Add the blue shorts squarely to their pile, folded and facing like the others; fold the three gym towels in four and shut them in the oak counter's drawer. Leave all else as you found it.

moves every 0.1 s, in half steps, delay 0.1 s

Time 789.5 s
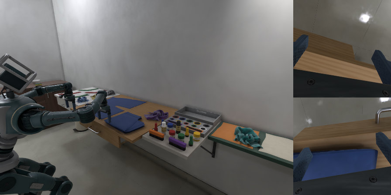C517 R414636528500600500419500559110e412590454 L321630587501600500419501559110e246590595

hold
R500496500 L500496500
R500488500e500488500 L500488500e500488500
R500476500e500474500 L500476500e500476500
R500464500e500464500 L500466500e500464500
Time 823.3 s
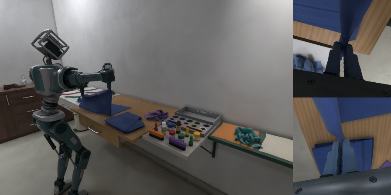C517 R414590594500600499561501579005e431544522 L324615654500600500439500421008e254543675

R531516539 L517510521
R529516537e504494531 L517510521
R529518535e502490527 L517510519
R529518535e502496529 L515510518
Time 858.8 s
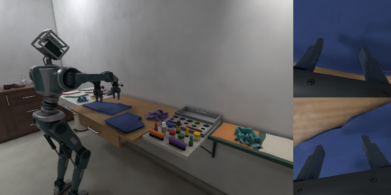C517 R413631661501600501579500439064e414557588 L372632640502600503580500440063e302555661

R490516501 L508500457495502503500
R490516499500502502500 L508502459
R490518499 L509508463
R492522499 L509518467
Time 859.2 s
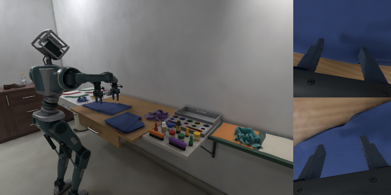C517 R411634661500600500579500439060e414558589 L373632631500600500579500439060e307556657

R492528499 L508532471
R492534499 L508542473
R492538499 L507548477500502500500
R492538499 L507548481
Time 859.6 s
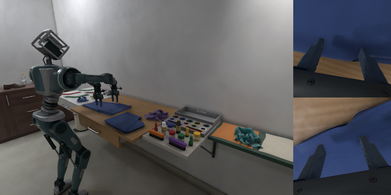C517 R409640661500600500579500438060e413561590 L375638623500600500579500439060e310560654

R494524499 L506532489
hold
hold
hold
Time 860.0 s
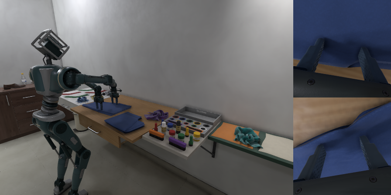C517 R407645660500600500579500439060e411564590 L376645620500600500579500438060e313564651

R500502500 L500502500
R500506500 L500504500
R500508500 L500506500
R500508500 L500508500
R500508500 L500508500
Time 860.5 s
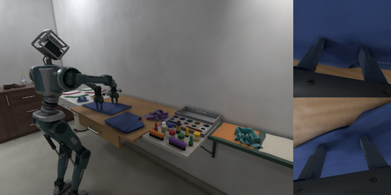C517 R407647660500600500579500439060e411565590 L376646620500600500579500439060e312564651

R500510500 L500508500
R500510500 L500508500
R500508500 L500508500
R500508500
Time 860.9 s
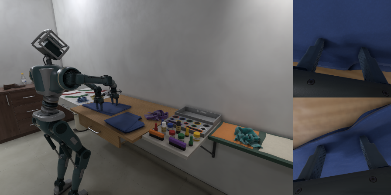C517 R407648660500600500579500439060e411566591 L376647620500600500579500439060e313565650

R500510500 L498506500
L498508500
hold
hold
R500510500
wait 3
R500508500
hold
hold
R500508500500500500495 L500508500500500502494
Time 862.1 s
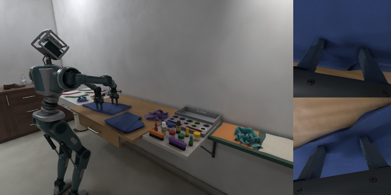C517 R407648661500600500579500438060e410566591 L376647620500600500579500439060e312565650

R500510500
L498508502
hold
R500508498498500502495 L498508502500500502495
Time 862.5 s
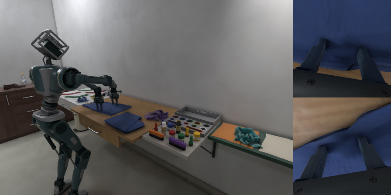C517 R407648661500600500579500438055e410566591 L377647620500600500579500439054e313565650

R500510498
R500510500500500500500
hold
R500510500500500500495 L498508502500500500495
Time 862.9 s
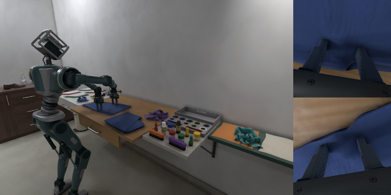C517 R408648661500600500579500438050e410566591 L376647620500600500579500439050e313565650

hold
hold
hold
R500510498500500500494 L498508502500500502494
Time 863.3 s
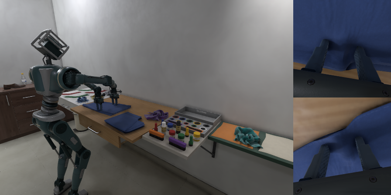C517 R408649661500600500579500438046e410566591 L376647620501600500579499439045e312565650

hold
R500510498
hold
R500510498498500502495 L498510502500500502495
hold
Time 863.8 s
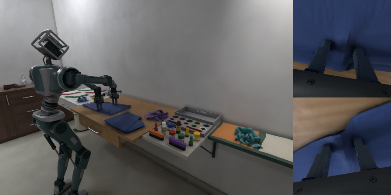C517 R407648661500600500579500438040e410566591 L376647620500600500579499439040e312565650

L498508502
R500510498500500500500
R500510498500500500494 L500508502502500502494
hold
